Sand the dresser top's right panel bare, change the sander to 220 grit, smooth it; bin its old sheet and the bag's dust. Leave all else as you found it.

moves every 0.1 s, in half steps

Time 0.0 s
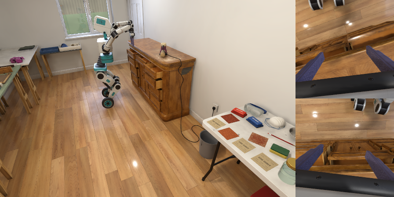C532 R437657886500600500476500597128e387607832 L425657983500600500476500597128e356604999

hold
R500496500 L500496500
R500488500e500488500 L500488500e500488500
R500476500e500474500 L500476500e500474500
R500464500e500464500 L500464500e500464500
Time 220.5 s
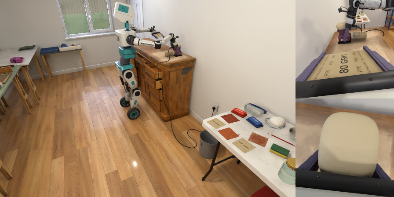C532 R595680837534593515538501408098e526632771 L544641919550531419415500447111e437619958

R473550478
R473550478
R473550478
R472550480
R472550480
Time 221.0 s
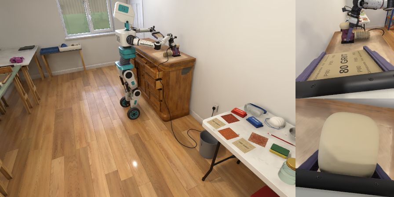C532 R589680835534593515538501408098e525633764 L544641920550531419415500447111e437619958

R472548480
R471548478
R471548478
R472548480
R472548480
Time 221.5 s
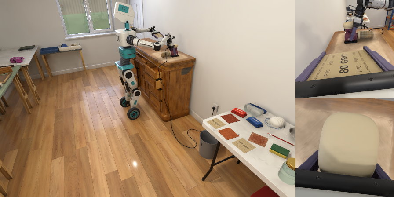C532 R583680832534593515538501408098e523633759 L544641920550531419415500447111e437619958

R472548480
R470548480
R470546480
R470546480
R472546480
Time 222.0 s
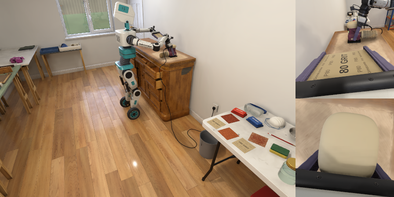C532 R576680829534593515538501408098e521634754 L544641920550531419415500447111e437619958

R472546480
R470546480
R470546480
R470546480
R470544480
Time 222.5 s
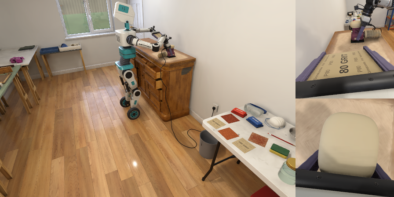C532 R570680826534593515538501408098e519634749 L544641920550531419415500447111e437619958

R470544480
R470544480
R470544482
R470544482
R470544482
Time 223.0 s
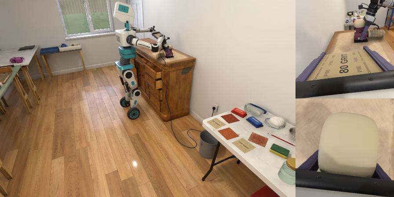C532 R564680823534593515538501408098e517634744 L544641920550531419415500447111e437619958

R470542480
R470542480
R470542482
R470542482
R470542482
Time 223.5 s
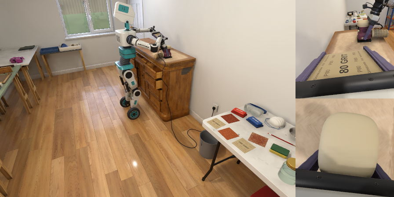C532 R558680821534593515538501408098e515633740 L544642920550531419415500447111e437619958

R470542482
R470540482
R470540482
R470540482
R474540483
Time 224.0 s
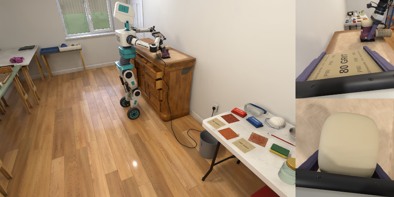C532 R552680818534593515538501408098e512632736 L544642920550531419415500447111e437619958

hold
hold
hold
hold
hold
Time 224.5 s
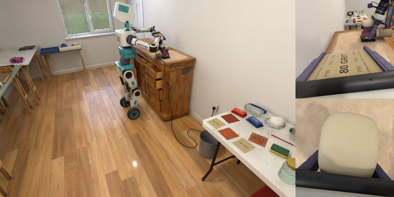C532 R551680818534593515538501408098e512632735 L544641920550531419415500447111e437619958

hold
hold
hold
hold
hold
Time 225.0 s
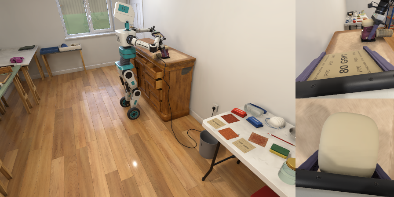C532 R551680818534593515538501408098e512632735 L544641920550531419415500447111e437619958

hold
hold
R499540496
R511540499497498505500
R524540504
R535538509497498505500
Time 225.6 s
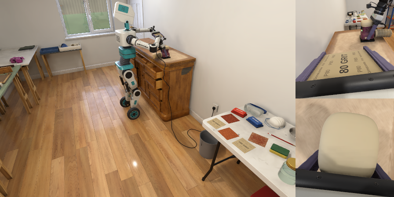C532 R553680818534593515539501408098e512633737 L544641919550531419415501447111e437619958

R536538512
R536538512
R536540512
R538540512
R538540512
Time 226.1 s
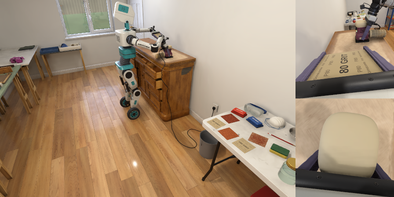C532 R563680823534593516540501408098e516634743 L544641919550531419415501447111e437619958

R538540512
R536542512
R536542512
R536542512
R538542512
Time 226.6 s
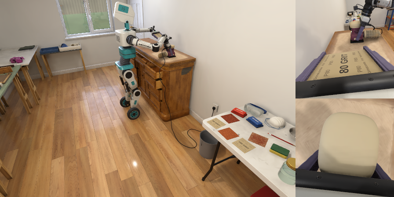C532 R573680827534593516540501408098e520635750 L544641919550531419415501447111e437619958

R538544512
R536544512
R536544512
R538544512
R538544512
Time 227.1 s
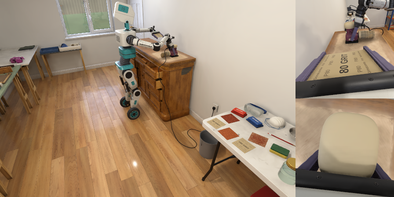C532 R582680832534593516540501408098e523634759 L544641919550531419415501447111e437619958

R538544512
R522546520
R497546534
R481546549
R473546555
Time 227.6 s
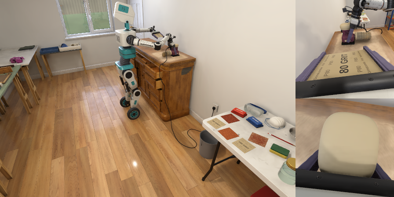C532 R586680840534593515539501408098e525634768 L544641919550532419415501447111e437619958

R471546554
R472546553
R472546553
R472546553
R468546535
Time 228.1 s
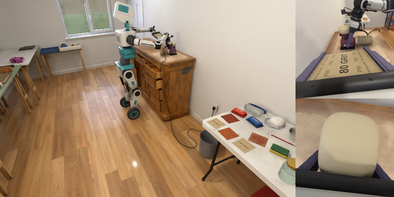C532 R579680855534593516539501408098e526634778 L544641919550532419415501447111e437619958

R465546507
R462546486
R462546478
R462546478
R460546477
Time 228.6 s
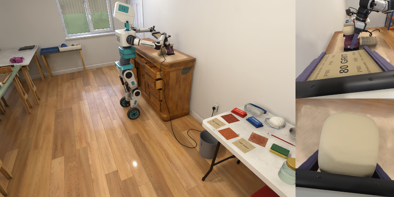C532 R571680855534593516540501408098e526636775 L544641920550531419415500447111e437619958

R461546475
R461546475
R461546475
R460544477
R460544477
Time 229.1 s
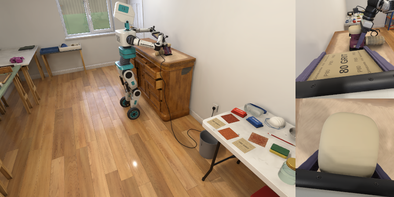C532 R561680851534593516539501408098e525637769 L544641919550531419415500447111e437619958

R460544477
R461544475
R460544477
R460542477
R459542477
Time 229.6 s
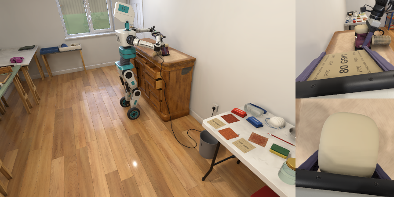C532 R552680847534593516539501408098e524638764 L544641919550531419415500447111e437619958

R459542475
R460542477
R460540477
R460540477
R470540482
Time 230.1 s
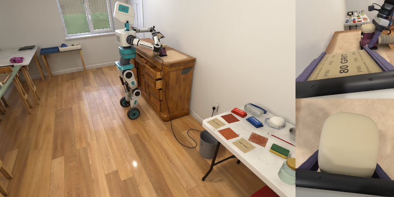C532 R543680842534593516539501408098e522638760 L544642920550531419415500447111e437619958

R483540487
hold
hold
R491540494497498505500 L505504495
R485540510497488505500 L514518477509502506500
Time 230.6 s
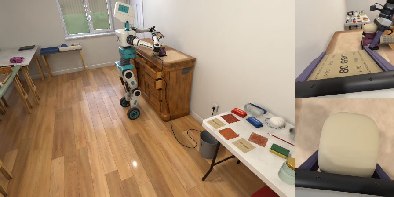C532 R541680842534593516539501408098e522639759 L544642919550531419415500447111e437619958

R478540529497476505500 L523532459518504511500
R477538540497470505500 L527538451521504514500
R478538544495468505500 L529540452521504514500
R478538546495468505500 L529538454522504512500
R477538541495470505500 L527538453522504512500
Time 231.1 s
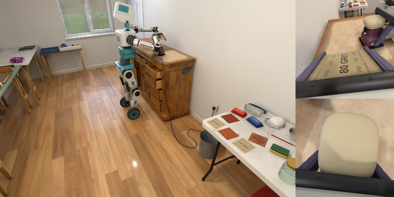C532 R537680852529593523561501421098e524639765 L550651906542551425413500451111e447614951

R480536538495470505500 L526538455521504514500
R486536531495468503500 L526534457520504511500
R495536519495458503500 L517522474513502507500
R502536507493446502500
R511534497493442502500
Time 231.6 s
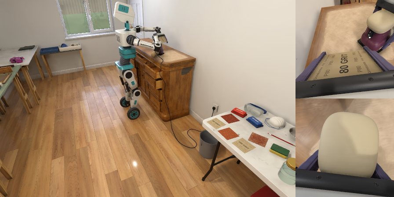C532 R535680860519593532585501447098e524639767 L555657897536564432412500453111e456611943

R518534488494442500500
R519534482494442500500
R519532482494446500500
R514532487494466500500
R506532491494486498500
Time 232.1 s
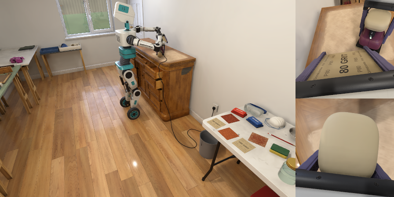C532 R538680859503593537599501490098e523637763 L555657897536564432412500453111e456611943

L502504501
hold
hold
hold
L502514478500502500500
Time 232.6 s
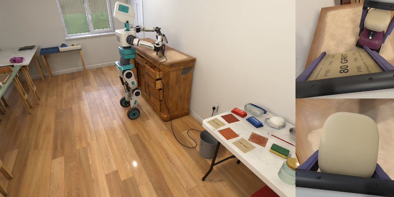C532 R538680859503593537599501490098e523637763 L554657897536564432412500453111e456611943

L499524456e502500499
L499528448e498496499
L498526452
L497522456500502500500
L499520463
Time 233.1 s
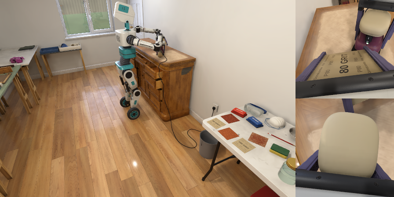C532 R538680859503593537599501490098e523637763 L553663885535564432411500455111e456611943

L501512473
L502506484
L502502486
L502502486
L502502486498500499500
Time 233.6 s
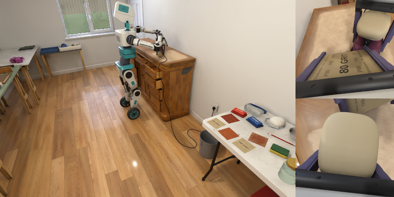C532 R538680859503593537599501490098e523637762 L553665880535565432411501455111e457611942

hold
hold
L505492522
R502530494 L501484550498496501500
R502514494 L484484568498490501500
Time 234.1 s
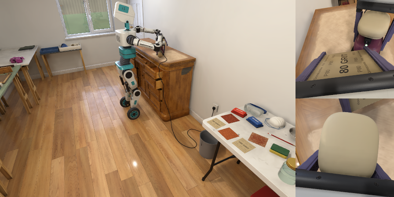C532 R538680859503593537600501490098e523637763 L553663885536564432411500454111e455611944

R505496497 L466484568498484499500
R509478504492502500500 L447484567500480500500
R517464515489510501500 L431484565499478502500e406466558
R525454529492518500500 L427482564499476502500
R530456535494522500500 L427482564500476500500
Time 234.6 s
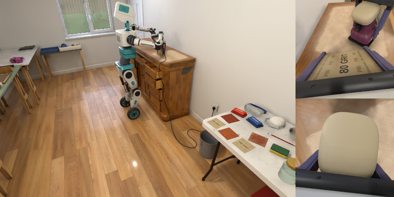C532 R542675862504595530598502483098e526633771 L538658903549563440423500437111e432604959

R532460537493524502500 L427484564500476500500
R534464538491526502500 L427486564499476502500
R533462540489526501500 L427486564499476502500
R533462540491524502500 L427484564501476502500
R533462540491524502500 L427484566501478502500
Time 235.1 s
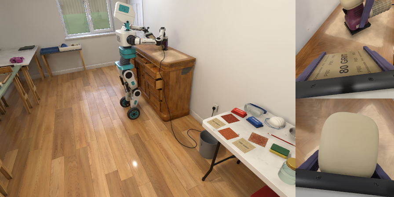C532 R551667873506598519591503459098e527624791 L518654921562563454440500420111e403602966

R529466532491524502500 L427484566499478502500
R517476521494514498500 L427486566499476502500
R505486505499504498500 L427486566501474502500
L427484566501476502500
R499492498 L432486563499478502500
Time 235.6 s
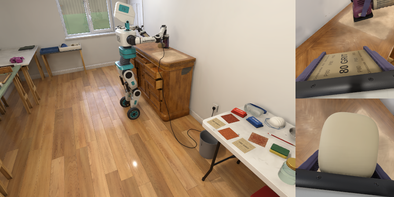C532 R556664877507599514586501448098e526619800 L498649939571563469461499408111e376614964

L456492540499486502500
hold
L499500504
L499500502502500501500
hold
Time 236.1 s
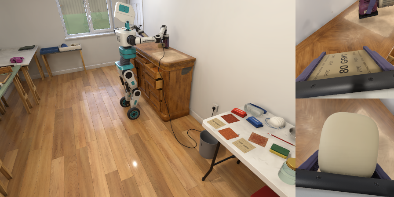C532 R556664877507599514586501449098e526619800 L493648944572564474466499406111e370618962

hold
hold
hold
hold
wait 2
B499500499
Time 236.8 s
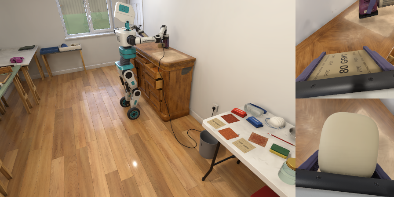C532 R556664877507599514586501449098e526619800 L493648944572564474466499406111e370618962

B497500494
B494500488
B490500481
B487500474
L499498498 B484501467
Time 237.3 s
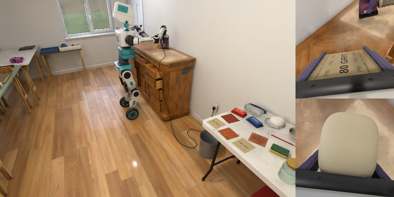C532 R554664868508599514583501444098e520619793 L496648938571564470461499408111e374618963

R499492496 B480501461
B477501456
L497498497 B475501450
B472501445
B469502440
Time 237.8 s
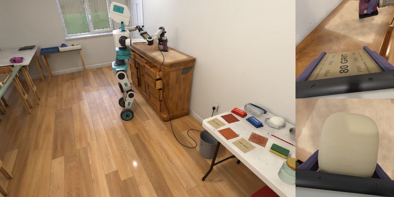C532 R547664837510599512571501430098e499620769 L502648917564564457445499416111e386618964

L498498499 B467502435
R496490499 B466502431
B464502428
L498500499 B462503425
R496490499498502499500 B460503422
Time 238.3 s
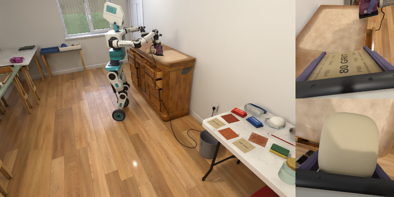C532 R525664795513599509550502413098e461620742 L503648884550564442425499434111e404618960

B460503420
B459503419
B459503418
L498498501 B458503418
B458503418
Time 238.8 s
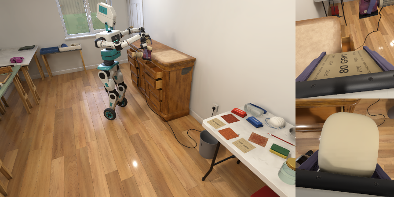C532 R486664756515599504520501402098e409620726 L493648847530564429408499461111e423618950

B459503419
B460503420
B461503422
B462503425
B463503428
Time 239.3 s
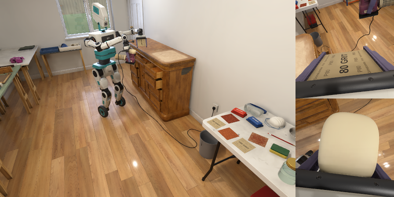C532 R438664731516599499489501401098e356620726 L473648816507564424400499491111e438618935

B465502431
B468502435
R499490502 B470502440
B472501444
B474501449
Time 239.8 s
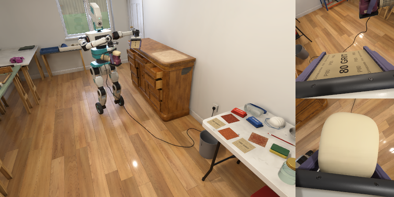C532 R397664723515599496465501406098e315620738 L451648797488564424401499515111e446618921

R499490502 L499498504 B477501455
B481501462
B484500468
B487500474
R499492502 B490500480
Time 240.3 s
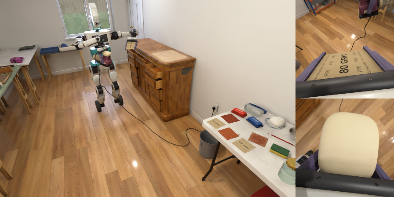C532 R372664723515599493452501412098e294620749 L436648788477564427404499529111e448618912

L501500502 B493500487
R501492502 L503500503 B497500494
hold
hold
R499490502
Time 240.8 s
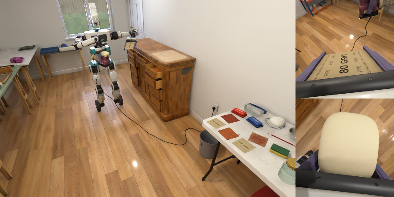C532 R368664723514599493450501413098e291620751 L434648787476564427405499531111e449618911

hold
hold
hold
hold
hold
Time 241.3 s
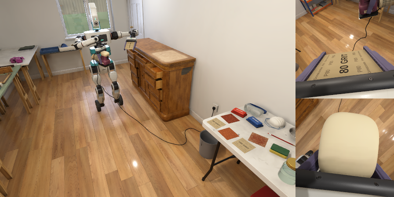C532 R368664723514599493450501413098e291619751 L434648787476564427405499531111e449618911

hold
B504500501
B515500502
B530500504
B544500506
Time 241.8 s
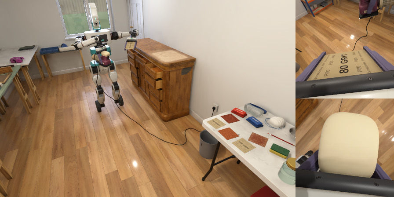C532 R372663718515599493451501413098e294619745 L437648783476564427405500530111e451618906

B552500508
B554501508
B551501507
B542500506
B528500504
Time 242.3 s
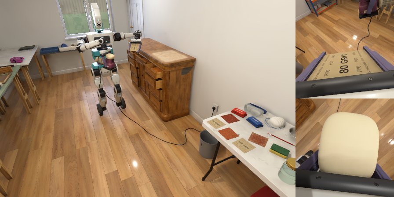C532 R389664694514599494453501412098e310619720 L452648760478564426404499528111e463618885

B512500502
B503500501
B504500502
B510500504
B517500505
